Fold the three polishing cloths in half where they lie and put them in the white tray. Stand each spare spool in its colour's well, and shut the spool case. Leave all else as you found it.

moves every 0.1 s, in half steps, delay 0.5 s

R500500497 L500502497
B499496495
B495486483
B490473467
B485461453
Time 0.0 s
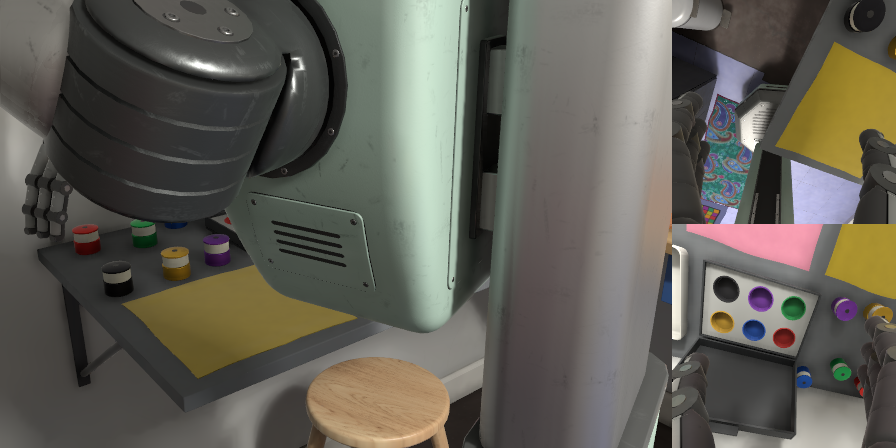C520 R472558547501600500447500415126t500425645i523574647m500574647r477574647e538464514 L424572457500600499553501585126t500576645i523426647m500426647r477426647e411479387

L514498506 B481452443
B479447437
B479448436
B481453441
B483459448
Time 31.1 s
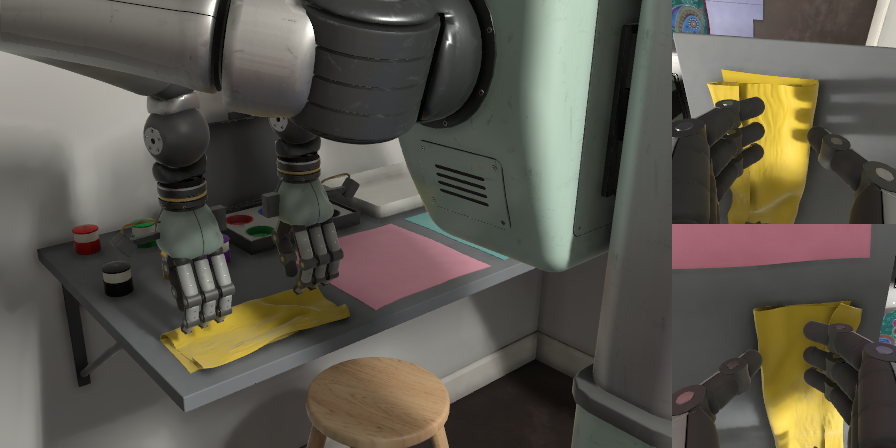C520 R487607483500600500561500420034t500472644i523525646m500524646r477524646e540502522 L452607456500600500440500580036t500529644i523475646m500476646r477476646e419504399

L503502500
hold
hold
hold
R497510494499500499500 L506510500499500499500
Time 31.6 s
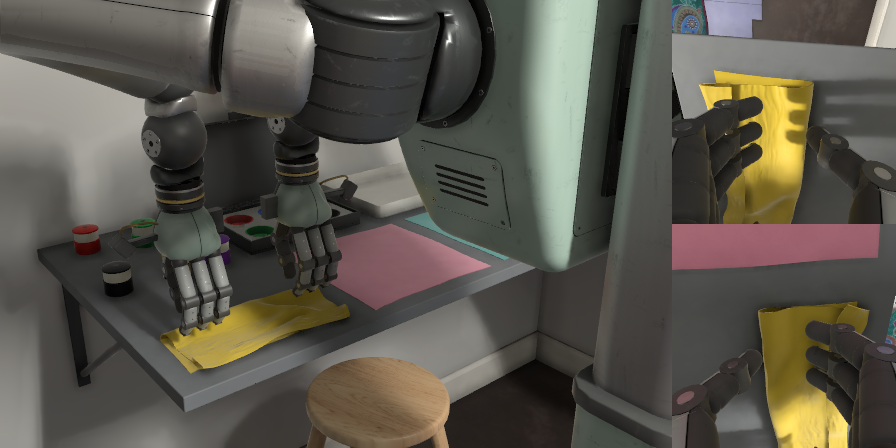C520 R486609484500600500560500420037t500472645i523527647m500526647r477526647e540503522 L451608457500600500440500580037t500528645i523474647m500474647r477474647e419504400

R495520491494500497500 L506520500494500497500
R497526494493500496500 L503524500493500496500
R501524499494500497500 L503524500496500496500
R503520497497500497500 L504520499497500497500
R503516497 L504516499
R504514499 L503512500
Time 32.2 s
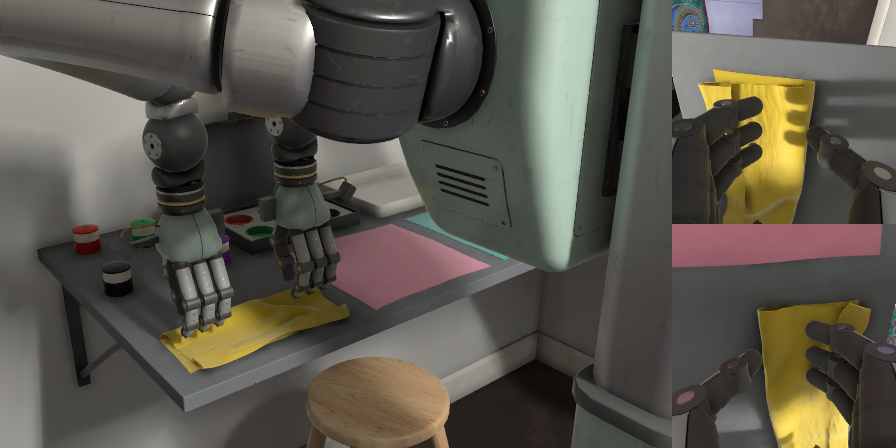C520 R486609483500600500560499420037t500472645i523527647m500526647r477526647e539504522 L451609457501600500440501580037t500528645i523474647m500474647r477474647e419505400

R503510500 L503508500
R503506500 L503506500
hold
R503506500t500499501 L503506500499500499500
hold
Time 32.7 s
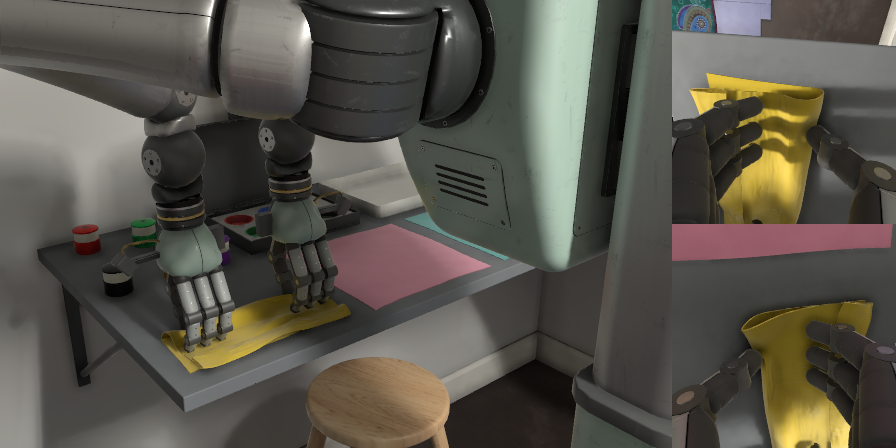C520 R485615482504600496560494420037t500472645i523527647m500526647r477526647e538508521 L452615457504600496440506580037t500528645i523474647m500474647r477474647e420508403

Lt500501501
Rt500501501i500498500m500498500r500498500 Lt500500501i500502500m500502500r500502500
R501506501t500504500i500495500m500495500r500495500 L503504500t500496501i500506500m500505500r500505500
Rt500505500m500495500r500495500 Lm500505500
R501506501i500495500m500495500r500495500e500498500 L501506501t500495500i500506500m500505500r500505500
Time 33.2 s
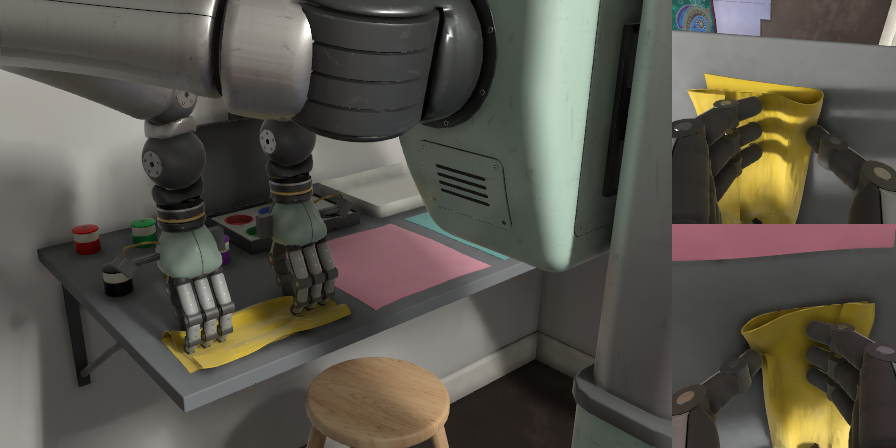C520 R485615482503600496560495420037t500472644i523527647m500526647r477526647e537509521 L452615457504600496440506580037t500528644i523473647m500474647r477474647e420508404

R501506501t500505500i500495500m500495500r500495500e500498500 L501506501t500495500i500506500m500505500r500505500
Ri500495500m500495500r500495500e499498499 Lt500495500i500506500m500505500r500505500
R501506501t500505500i500495500m500495500r500495500 L503506500t500495500i500506500m500505500r500505500
Rt500505500i500494500m500495500r500494500 L503506500t500494500i500506500m500505500r500505500
R503506500497500500500t500505500i500494500m500495500r500494500 L503506500i500507500m500505500r500505500
R503506500t500505500i500494500m500494500r500494500 L501506501t500494499i500507499m500505500r500505500
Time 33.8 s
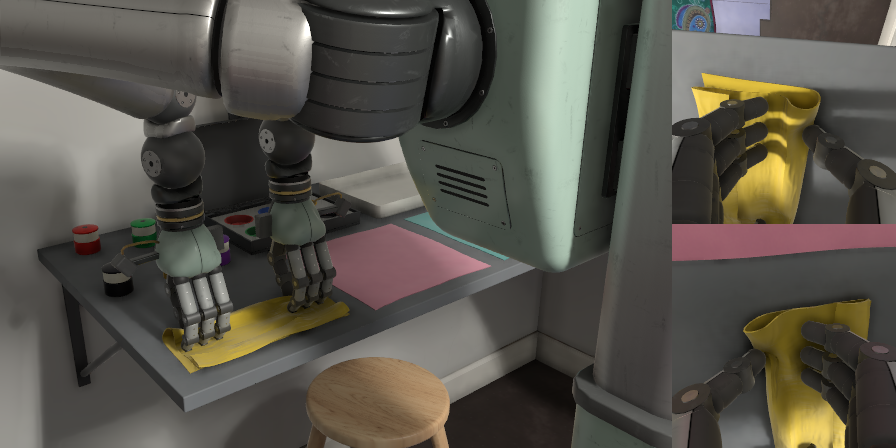C520 R485615483503600496560495420028t500475645i523523647m500521647r477521647e537508521 L451615458504600496440506580028t500525645i523478647m500479647r477480647e420508404

R501506501t500506500i500494500m500494500r500494500 Lt500494499i500507499m500505500r500505500
R501506501i500494500m500494500r500494500 L500506503t500494500i500502499m500505500r500505500
Rt500506499i500493499m500494499r500494499 Lt500495500m500506500r500505500
R503506500t500507499i500493499m500494499r500494499 Lt500495500m500506500r500506500
Ri500493500m500495500r500494500 Lt500495500m500506500r500506500
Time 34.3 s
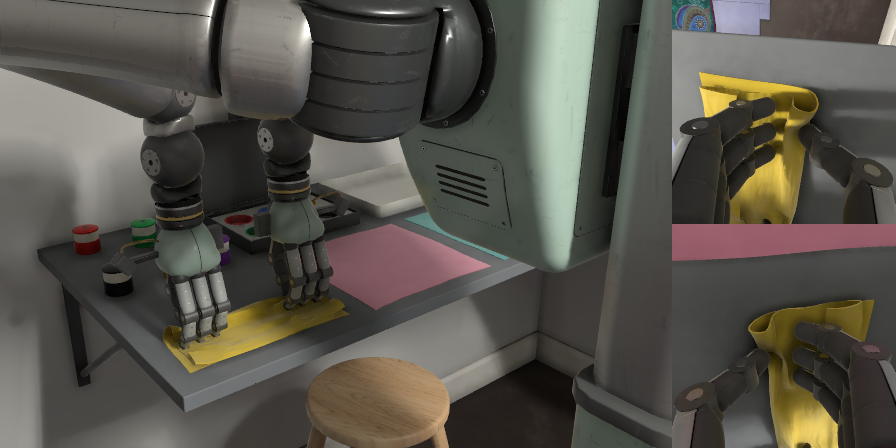C520 R485615484503600496560494420018t500479645i523518647m500515647r477514647e537508521 L451615458504600496440506580018t500522646i523484648m500486647r477486647e420508404

Rt500506500i500494500m500495500r500495500 L501504499t500494500m500506500r500506500
Rt500506500i500499500m500495500r500496500 Lt500494499m500507499r500505499
Rt500507497i500495498m500496498r500497498 Lt500495499m500502499
Rt500517492i500489495m500490495r500492496 Lt500488495i500505498m500508496r500505497
Rt500525487i500485494m500485493r500488494 Lt500480490i500510496m500513494r500509495
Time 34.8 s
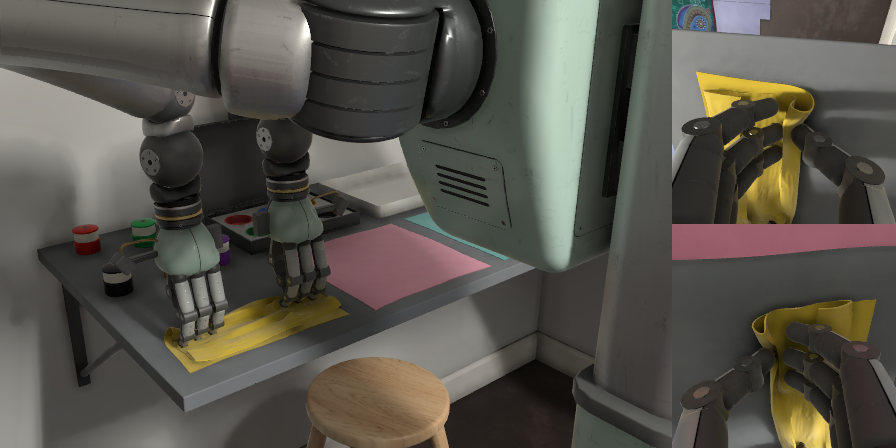C520 R484615484504600495560494420004t500484645i523510647m500506646r477505647e538508521 L451615459504600495440506580004t500515645i523486647m500493647r477494647e420508405

Rt500525487i500488495m500484493r500489495 Lt500474485i500513495m500517492r500513493
Lt500475486
Rt500524487i500496498 Lr500509496
Li500502499
R506502500 L503502497
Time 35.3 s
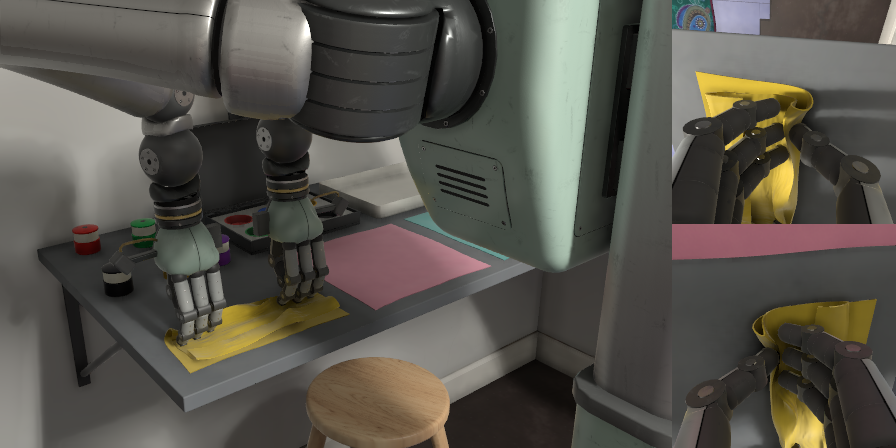C520 R484615484503600495560494420001t500487645i523502645m500505647r477499645e538508521 L451615459504600495440506580001t500513646i523489646m500494648r477499646e420508404

R506494497 L504492496
R506486497 L503484494
R506478497503500500500m500483492 L503478494501500501500
R507472496 L504474496
R507470496501500501500 L506470494500500503500
R507470496 L506468494e502476493
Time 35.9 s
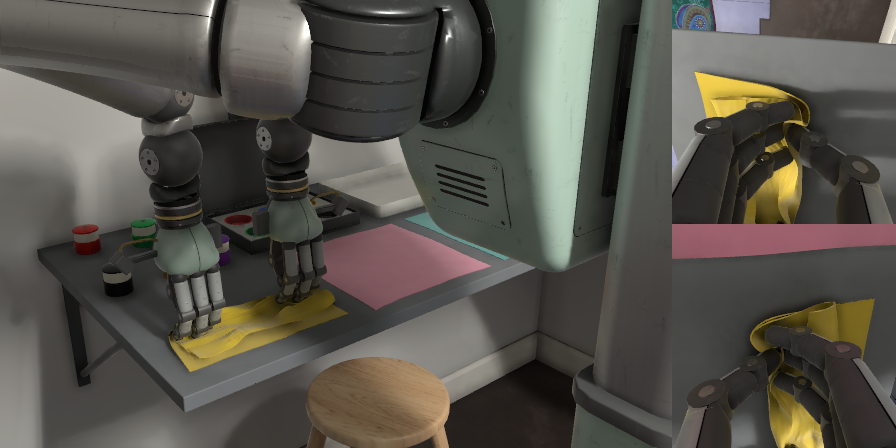C520 R484615484503600495560494420000t500488645i523495642m500506648r477496644e538508521 L451615459504600495440506580000t500511645i523499642m500494648r477503644e420508404

R507468496501500501500 L506468494501500501500e502474487
R507464496 L503466494
R507464493501500501500 L504464493501500501500
R506464494 L507462493
R507464496503502500500 L507462493501498501500
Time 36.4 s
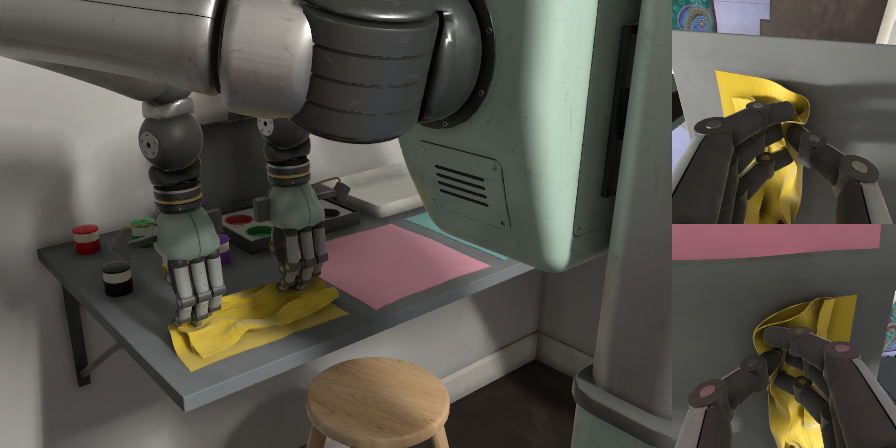C520 R485609483503600496561495421000t500488645i523494641m500506648r477496644e539504521 L451608458503600496440505580000t500511645i523499642m500494648r477504644e420505402

R507462496 L506464494501498501500
R509464495501500501500 L506464494501500501500e506474489
R507466496 L506466494501500501500e510464493
R507468496501500501500 L506468494e512460492
R506470494e506470492 L506470494501500501500
